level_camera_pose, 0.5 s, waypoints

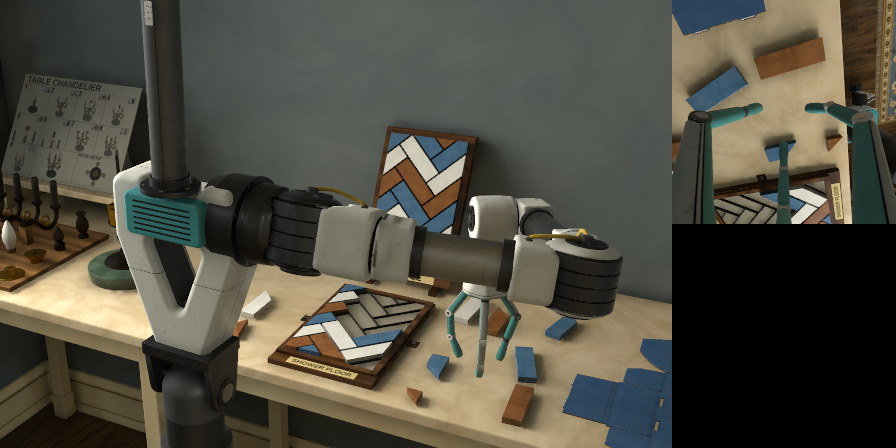R 275 852 1385, 0 100 0, -93 0 -36, 74, tips 0 -43 199, 37 22 199, -38 21 200. Base. Camera 916, 0 38 92, 100 0 0
R569713596500600500407500464074t500500500i500500500m500500500 B500500500

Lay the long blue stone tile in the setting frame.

Ri499500500m501500500 B496415499
